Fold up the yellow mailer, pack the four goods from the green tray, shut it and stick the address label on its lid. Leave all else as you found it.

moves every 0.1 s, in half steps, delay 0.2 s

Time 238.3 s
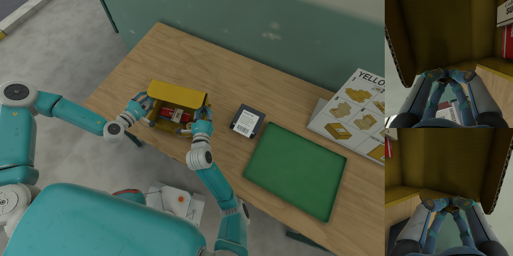C568 R504665334510521597567426509004t500492623i508500623m500510623r493500623e533699240 L448666351547522586549574454005t500509624i508500623m500491623r493500623e359623323

R484530485517490487500 L506524477522512500500e506538499
R486532485515488484500i480499486r516499490 L504526476522514502500
R488532486513486484500 L504528478521514506500
R490530488511486484500 L503524482519514506500t500485491i481501487r518501488
R489520494 L506514487511512506500
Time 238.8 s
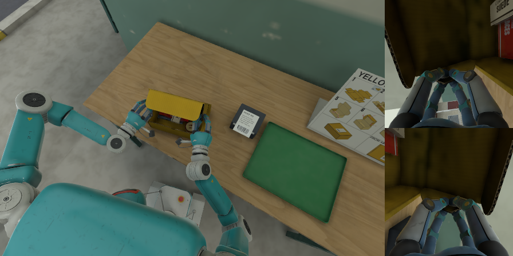C568 R503672329508502600559419497005t500491623i508500623m500510623r493500623e534704225 L446672346550503587550581468006t500510624i508500623m500491623r494500623e359636323

R490512500499494494500t500516490i480499486m501480488r515499491
Ri480499486m501480488r514499491
Ri480499486m501480489r514499491
Ri480499486m501480489r514499491 Lt500489494i487501492m500514493r512501493
Ri480499486m501480489r514499491 Lt500497499i497500499m500503499r503500499
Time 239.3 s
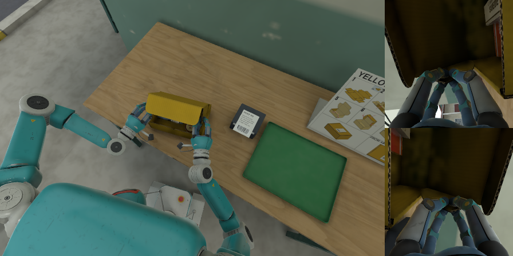C568 R502674327504496600556417494006t500491624i508500623m500510623r493500623e536705219 L446674345553498585549583472006t500510624i508500623m500490623r494500623e358639322

Ri480499486m502480489r514498492 Lt500501500i501500500m500499500r499500500
Ri480499486m502480489r514498492 Lt500503500i502500500m500497500r497500500
Ri480498486m502480489r514498492 Lt500504499i503500499m500497499r497500499
Rt501516490i480498486m502480489r514498492 Lt500505499i505500499m500496499r493500499
Rt501516490i480498486m502480489r514498492 Lt500506499i506500500m500494500r491500500
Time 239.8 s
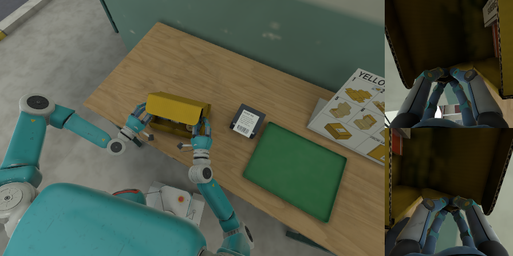C568 R502674327504496600556417494006t500491624i508500623m500510623r493500623e536705219 L446675344554498584547583471012t500513625i510500623m500487624r492500623e358639322

Rt501516490i480498486m502480489r514498492 L504498499t500505499m500494500
Rt501516490i480498486m502480489r514498492 Lt500501499m500494500r496500500
Rt501516490i480498486m502480489r514498492 Lr499500500
Rt501516490i480498486m503480489r513498492 L499498494t500498500
Ri480498486m503480489r513498492 L489496480e496498499
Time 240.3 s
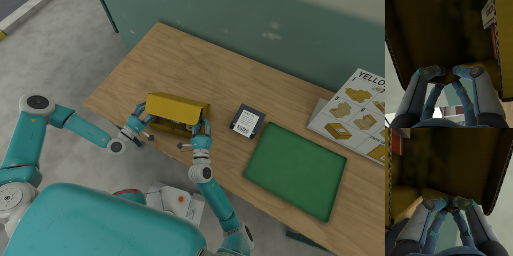C568 R502674327504496600556417495006t500491624i508500623m500510623r493500623e536705219 L447675344555499584546584471024t500518623i516500623m500481623r483500623e359639322

Rt501517489i479498485m503481489r513498492 L481496468m500500501e492502497
Rt501517489i480498485m503481489r513498492 L478496463m500501501e489510494
R496506499t501517489i479498485m503481489r513498492 L473498471498500500500m500503500e481502494
Rt501517489i479498485m503481489r513498492 L464490497489500502500m500504500e463474491
Rt501517489i479498485m503481489r513498492 L456482527479498502500e444448486
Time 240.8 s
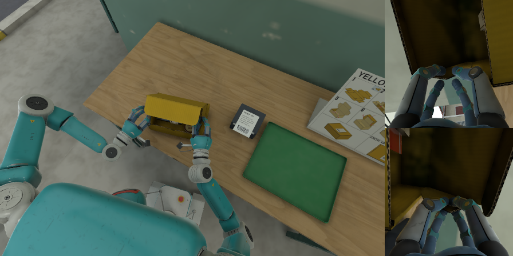C568 R502674328503496600556417495006t500491624i508500623m500510623r493500623e536705219 L443675337555499584546584471024t500517623i516500623m500479624r483500623e357639322

Rt501517489i479498485m503481489r513498492 L450476552471498505500e433422476
Rt501517489i479498485m503481489r512498492 L450472564466498506500e429408469
Rt501517489i479498485m503481489r512498493 L458472561464498506500e443412465
Rt501517489i479498485m503481489r512498493 L472476552462496505500
Rt501517489i479498485m503481489r512498493 L488478543462496505500
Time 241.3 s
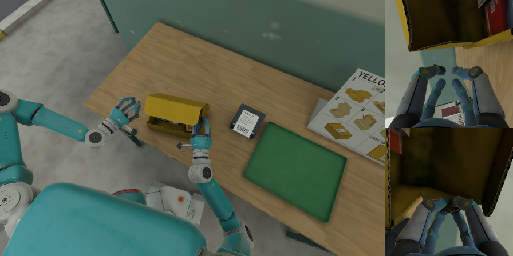C568 R502674328503496600556417495006t500491624i508500623m500510623r493500623e536705219 L430670348554521582543577452021t500517623i517500623m500483623r483500623e342624316

Rt501517489i479498485m503481489r512498493 L500482535464498506500
Rt501517489i479498485m503481489r512498493 L504482531464498506500
Rt501517489i479498485m504481490r511498494 L507484530462498505500
Rt501517489i479498485m504481490r511498494 L507484528462498505500e529438495
Rt501517489i479498485m504481490r511498494 L509484526464498506500
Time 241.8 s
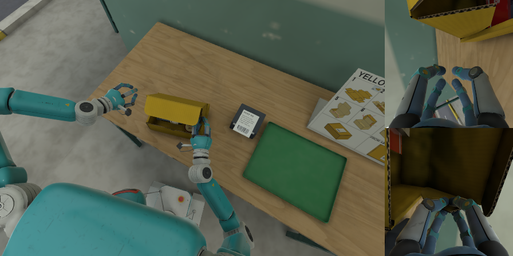C568 R502674328503496600556417495006t500491624i508500623m500510623r493500623e536705219 L429667359550550571541558430020t500517623i517500623m500483623r483500623e338607311

Rt501517489i479498485m504481490r511498494 L509484526464498508500
Rt501517489i479498485m504482490r511498494 L505484527464496506500
Rt501517489i479498485m504482490r511498494 L505482527469496504500e549450497
Rt501518489i479498485m504482490r511498494 L505484527473496505500e538476503
Rt501518488i479498485m504482490r511498494 L505486527471496505500e526500511
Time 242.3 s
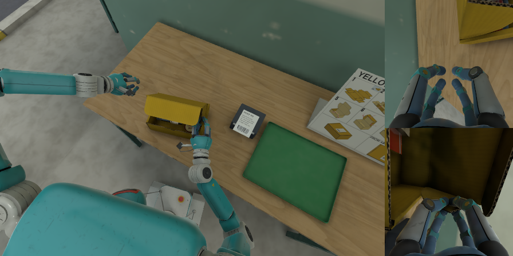C568 R502674327503496600556417495006t500491624i508500623m500510623r493500623e536705219 L431664366545573551540534415020t500517623i517500623m500483623r483500623e349589310

Rt501518488i479498485m504482490r510498494 L507488528467498504500e521522520
Rt501518488i479498485m504482490r510497494 L507488528464498506500
Rt501518488i479498484m504482490r510497494 L507488528464498506500
Rt501518488i479498484m504482490r510497494 L512486525464498506500
Rt501518488i479498485m504482490r510497495 L516488521466498506500
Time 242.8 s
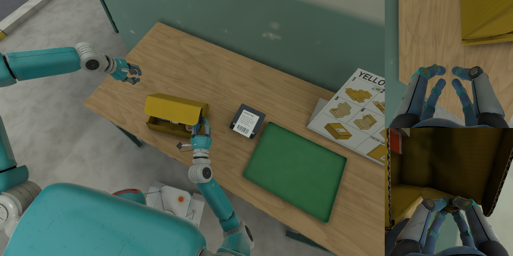C568 R502674328503496600556417495006t500491624i508500623m500510623r493500623e536705219 L433661373540588527541509409020t500517623i517500623m500483623r483500623e357590314

Rt501518488i479498485m504482490r510497495 L528492511473500503500
Rt501518488i479498485m504482490r510497495 L545496496479500502500
Rt501518488i479498485m504482490r510497495 L564500481487498502500
Rt501518488i479498485m504482490r510497495 L581504468e558494503
Rt501518488i479498485m505482490r509497495 L588504461e557490498
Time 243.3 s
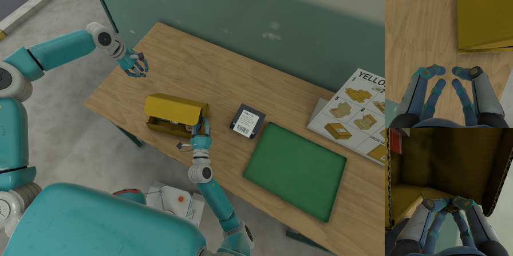C568 R502674327503496600556417495006t500491624i508500623m500510623r493500623e536705219 L441659375537593503542487410020t500517623i517500623m500483623r483500623e371598320

Rt501518487i479498484m505482490r509497494 L587506459500500500500e554494496
Rt501518487i479498484m505482490r509497494 L574506463
Rt501518488i479498485m505482490r509497495 L557506468
Rt501518488i479498485m505482490r509497495 L542506471
Rt501518488i479498485m505482490r509497495 L531504475
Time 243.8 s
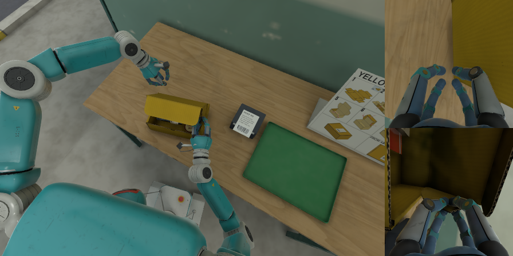C568 R502674328503496600556417495006t500491624i508500623m500510623r493500623e536705219 L463662366536593502542486410020t500517623i517500623m500483623r483500623e386597320

Rt501518488i479498485m505482490r509497495 L526504480
Rt501518488i479498485m505482490r509497495 L522506480
Rt501518488i479498485m505482491r509497496 L520506479
Rt501518488i479498485m505482491r509497496 L522506480
Rt501518488i479498485m505482491r509497496 L517504485
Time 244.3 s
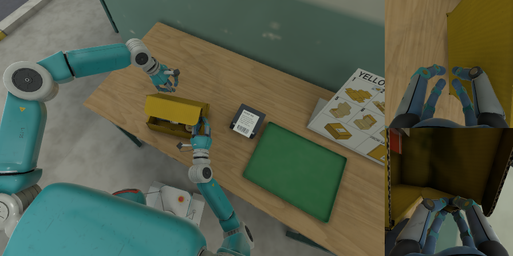C568 R502674328503496600556417495006t500491624i508500623m500510623r493500623e536705219 L471664359536593502542486410020t500517623i517500623m500483623r483500623e391597320

Rt501518488i478498484m505482490r509497495
Rt501518488i479497484m505482490r509497495
Rt501518488i479497485m505482491r509497495
Rt501517489i480498486m504483491r508497495 Lt500499500i499500500m500501500
Rt501509495i490499494m503492496r504499498 Lt500495500i495500500m500505500r504500500
Rt500499500i501500500m500501500r499500500
Rt500498500i502500500m500502500r498500500 Lr504500500
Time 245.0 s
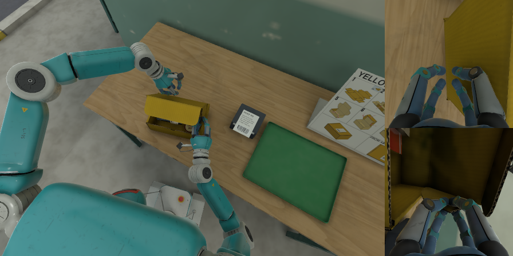C568 R502674327503496600556417495006t500491624i508500623m500510623r493500623e536705219 L474665357536593503542486410020t500516623i516500623m500483623r483500623e394597319

Rt500497500i503500500m500503500r497500500 Lt500497498i494500497m500506497r504500498
Rt500497499i503500499m500504500r496500500 Lt500493497i489500495m500511495r510500496
Rt500494499i506500500m500507500r491500500 Lt500500501i501500500m500501500r501500500
Rt500494499i506500500m500507500 Li503500502m500497502r499500502
Rt500496500r495500500 Li504500502m500496502r497500502
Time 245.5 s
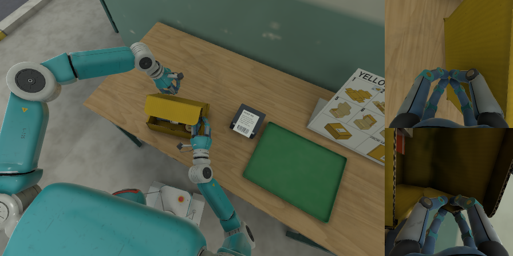C568 R501675328503497600554416496014t500487624i511500623m500515623r489500623e536705219 L474665357536593503542486410003t500509621i508500621m500492621r491500621e393597319

Rt500499500 Lt500501500
Rm500499500 Lr498500501
R498498487m500497500
R498498469
R498498457e507502465
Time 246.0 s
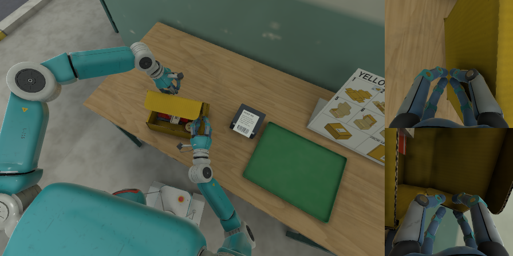C568 R501675327502498600554416497024t500483623i516500623m500520623r483500623e537704219 L474665357536593503542486410010t500511623i511500623m500488623r489500623e394597319

R499496453
R512492466494496501500
R533486486486492501500
R554478506478488500500 L500498498
R566474516470484498500 L501500496
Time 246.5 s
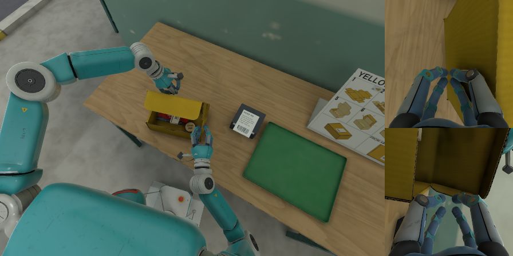C568 R503674318500501600554416501021t500483623i517500623m500517623r483500623e540704211 L474665357536593503542486410010t500511623i511500623m500488623r488500624e394597319

R565472520467482500500 L499500496
R558472517465484500500 L499500494r500500499
R543470512465484500500e590394541 L497502493
R525470509465484500500 L499500496e500496498
R509472504465484500500 Le504496499
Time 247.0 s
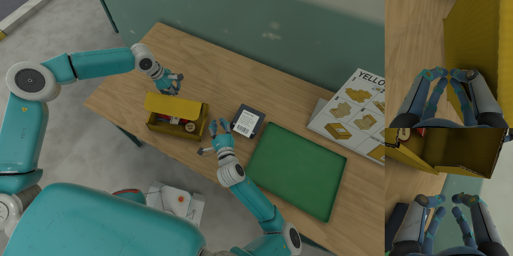C568 R519669322487530595551421532021t500483623i517500623m500517623r483500623e569684222 L474666356536593502542486410010t500511623i511500623m500488623r488500623e393597319

R498472500465482502500 L501498496
R492472499467482502500 Lr499500501
R492474499467484500500
R492474499465484500500
R492472501465482500500
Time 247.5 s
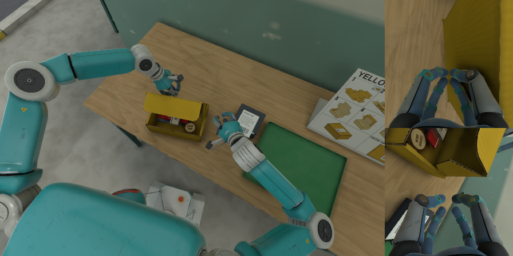C568 R520663323473557578544436563021t500483623i517500623m500517623r483500623e581661233 L474666356536593502542486410010t500511623i511500623m500488623r488500623e393597319

R490472500465482500500
R488474500467484500500
R476476498475488502500
R458478498486494501500
R435480498498504502500
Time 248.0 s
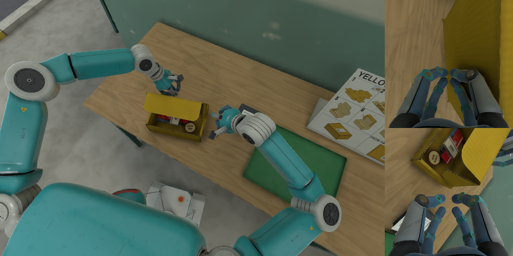C568 R518657323463577552533459585021t500483623i517500623m500517623r483500623e581647246 L474666356536593502542486410010t500511623i511500623m500488623r488500623e393597319

R415484499508512503500
R401488498516516503500 Lr501500500
R394492499522518504500
R394498503522518504500
R393506505522518502500
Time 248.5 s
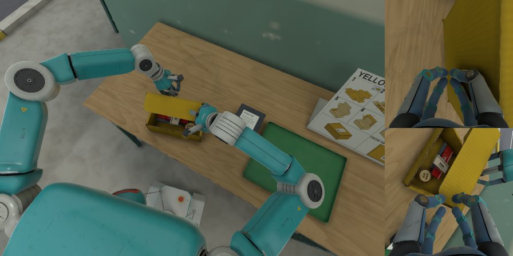C568 R497653323466574557540456580021t500483623i517500623m500517623r483500623e572645259 L474666356536593502542486410010t500511623i511500623m500488623r488500623e393597319

R393510505522518502500
R393512507522518504500
R422510504518514503500
R465504500
Lr499500500
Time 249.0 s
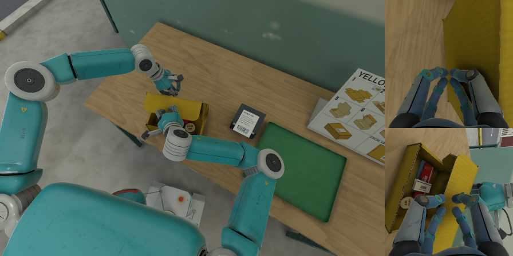C568 R468655326475560576554443563021t500483623i517500623m500517623r483500623e550650276 L474666356536593503542486410010t500511623i511500623m500488623r489500623e393597319

hold
hold
Re510480502
Re519452506
Re523436506
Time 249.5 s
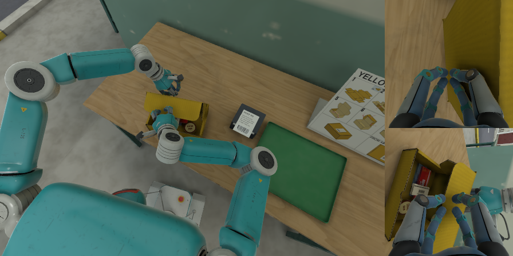C568 R466656326476558578555442560021t500483623i517500623m500517623r484500623e545652278 L474666356536593503542486410010t500511623i511500623m500488623r489500623e393597319

Re519432506
Re518430503
Re508450501
hold
hold
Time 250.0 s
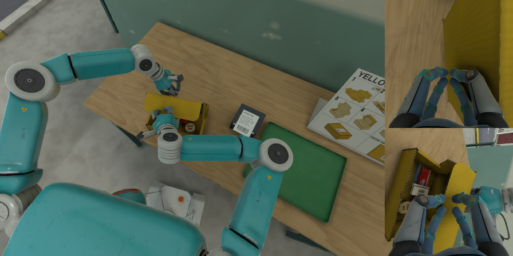C568 R466656326476558578555442560021t500483623i517500623m500517623r484500623e550635280 L474666356536593502542486410010t500511623i511500623m500488623r488500623e393597319

R503486505500494500500t500502500i499500500m500498500r501500500 L494494499500494500500
R506476511498488502500t500505500i495500500m500495500r505500500 L488488498500490498500
R504484511498488502500t500505500 L491488496500490498500
R503500507500492500500t500502499i496500499m500496498r504500499 L494492497500494500500
R503512505t500507497i490500495m500489495r510500495 L496496497
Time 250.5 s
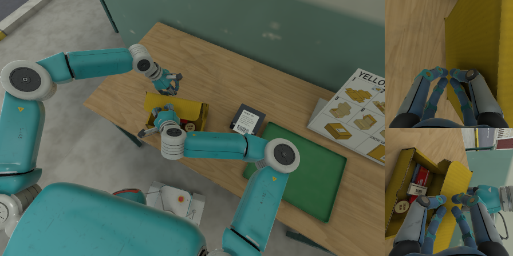C568 R467653328471559576552443564016t500486623i515500623m500515624r485500623e553631279 L472665356536593504546486412010t500511623i511500623m500488623r488500623e392595319

R502518502504500501500t500503499i497500498m500496498r504500498
R500522500506500501500t500506497i492500496m500492496r508500496 L499496496
R500522498506500503500t500508496i489500494m500489494r511500494 L499498494
R500522500509500504500t500497502i503500503m500503503r496500503 L499498494
R500522500513500505500i505500503m500504503r494500504e506528491 L499500494
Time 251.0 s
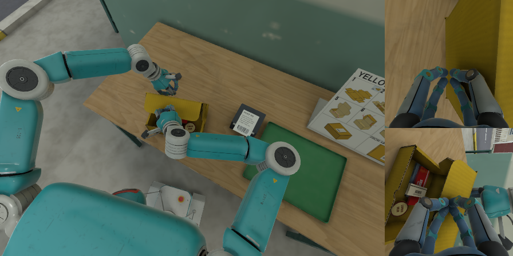C568 R467658329469557576551442564003t500491621i508500620m500508621r493500620e554635277 L472664356536593505548486413010t500511623i511500623m500488623r488500623e391594318

R500524500513500506500r493500504 L498500491
R500522498513500506500r494500503 L498502491
R501522496513500505500r494500502 L498504491
R499522494511500504500m500501500r494500502 L498506489
R499522494511500504500r494500502 L498508489
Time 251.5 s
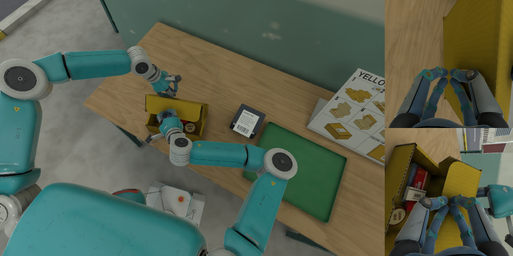C568 R467664329467546582554437557009t500488623i512500623m500511623r490500623e556644274 L471665354536593505548486413010t500511623i511500623m500488623r488500623e391594318

R499522494511500504500 L498510489
R499522494511500504500r495500502 L498510487
R499522494509500504500e501530486 L498510487
R499520496509500506500e501528486 L498510489
R499520496509500504500e501532484 L498510489r497500501
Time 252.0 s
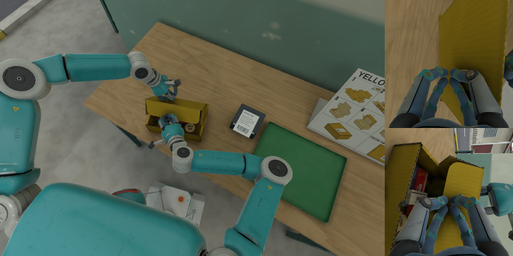C568 R467671328465536587556434550010t500488624i512500623m500512623r488500623e557654270 L471668352536593505548486413010t500511623i511500623m500488623r490500622e390593318

R499520496509500504500e499532484 L498510489
R499520496509500504500e499528484 L498510491
R499520496509500504500r496500501 L498510491r496500502
R499518496508500503500 L499510494r495500502
R499516496506502503500r497500501 L499512494
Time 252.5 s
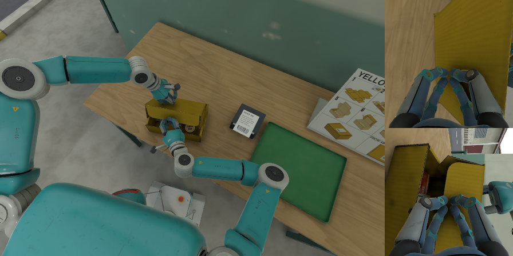C568 R467676326464527589558432544010t500488624i512500623m500512623r488500623e557662266 L470671349536593505548486413010t500511623i511500623m500488623r490500622e390593318

R499516496506500501500 L499514494r495500502
R499516494504500501500 L497514493
R499514494502500500500 L498514491r494500502
R497510493502500500500r498500501 L498516491
R498506491r499500501 L498518491e506500499
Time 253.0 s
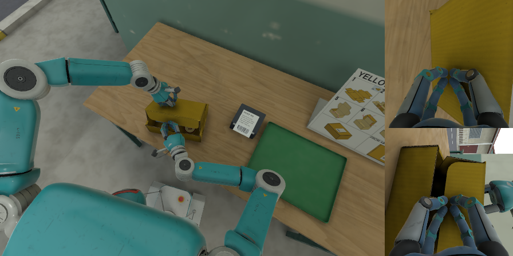C568 R467681325464522591560431541010t500488624i512500623m500511623r487500623e557668262 L470674348536593505548486413010t500511623i511500623m500488623r490500623e390594319

R498504489 L497520493r494500502
R498504489r499500501 L499518494r493500503
R498506489m500502501r499500501e500504498 L497520493
R498506491 L499520494r492500503
R501502496m500503501r498500500 L499514496
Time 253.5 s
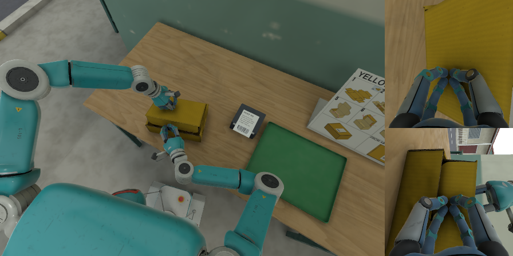C568 R466683322463521591560431540009t500488624i512500623m500510622r488500624e556671260 L469678346536593505548486413010t500511623i511500623m500488623r490500622e390594319

Lr491500504
Rm500504502
Lr490500505
R500498502
R500498500m500505502 L500504500r489500505
R498498491m500506502 L500510500
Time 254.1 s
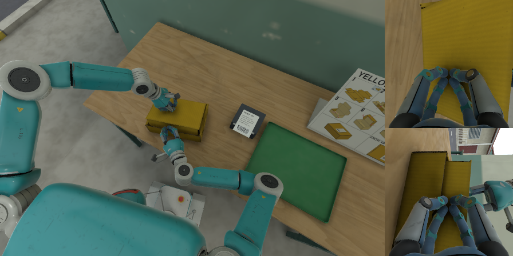C568 R466684321463521591560431540008t500488624i512500623m500510622r488500623e556672260 L469680346536593505548486413010t500511623i511500623m500488623r490500622e391595319

R495498481 L498516498r489500504
R496496479m500506502r501500500 L498518498
R495494481m500500501 L498516498
R495490485m500497499 L496516497
R496486491e499494506 L496516497
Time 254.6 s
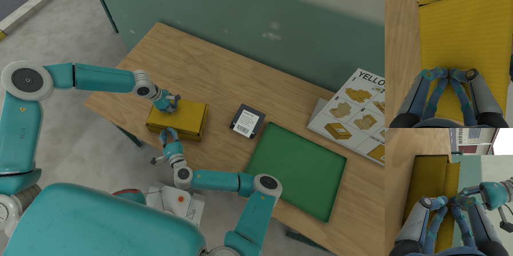C568 R465684318464521591560431540014t500488624i512500623m500515624r487500623e556673259 L469682345536593505548486413010t500511623i511500623m500488623r487500624e391596319

R499482496e501490508 L496516497
R500480498e501490508 L498516500
R500480500 L498518500
R500482502 L500522500
hold
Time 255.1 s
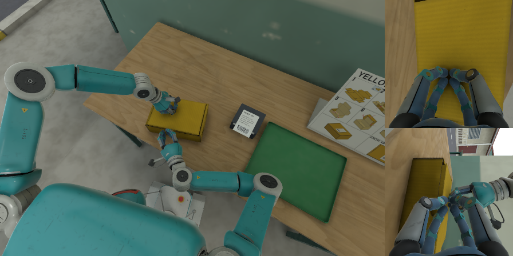C568 R464680316464521591560431540011t500488624i512500623m500512623r488500623e556672260 L469685345536593505548486413009t500511623i511500623m500488623r490500622e392597320

R500496500 Lr488500506
hold
Lr488500506
Lr487500506
Lm500498501
hold
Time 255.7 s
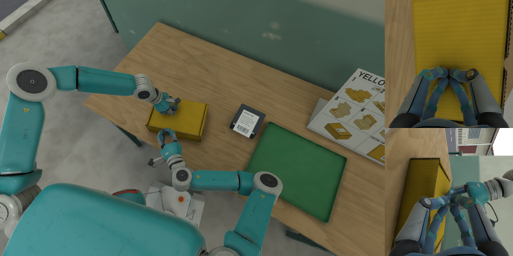C568 R464679316464521591560431540011t500488624i512500623m500512623r488500623e556671261 L469686345536593505548486413009t500511623i511500623m500489623r490500622e392598320

Lr486500506
hold
R502500502
Lm500497502r485500507
hold
Lr484500507
hold
